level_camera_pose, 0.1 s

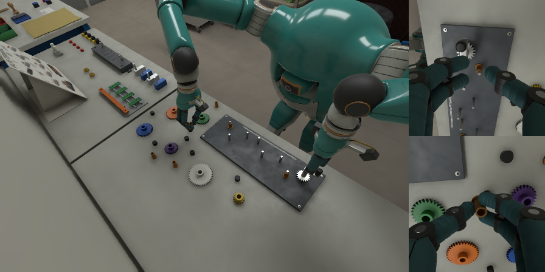R -101 555 485, -7 99 -7, -70 -10 -71, 2, tips 0 -10 146, 12 10 147, -12 9 147. L 235 498 269, 2 100 1, -70 2 -71, 17, tips 0 18 146, 12 -16 147, -12 -16 147. Base. Camera 639, -8 79 61, 99 10 0
R475639371493599493430490429002t500500500i500500500m500500500 L559624317502600501430502429017t500500500i500500500m500500500 B500500500

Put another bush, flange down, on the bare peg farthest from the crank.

R488638369493599493430490429000t500504498i500496499m500498499 L564624313501600501430501429017
